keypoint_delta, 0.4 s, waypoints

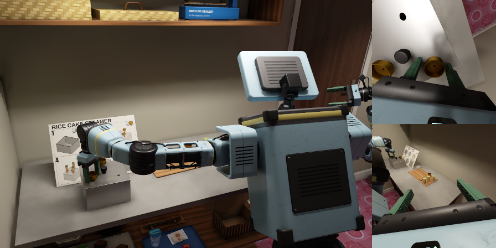R 709 406 1383, -90 25 35, 26 -34 90, 110. L -375 709 1103, 0 100 -2, -35 -2 -94, 59. Base. Camera 1642, 1 38 92, 100 -4 0

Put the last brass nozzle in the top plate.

R500500500500500500500500500 L518456522509500497491499502 B500500500
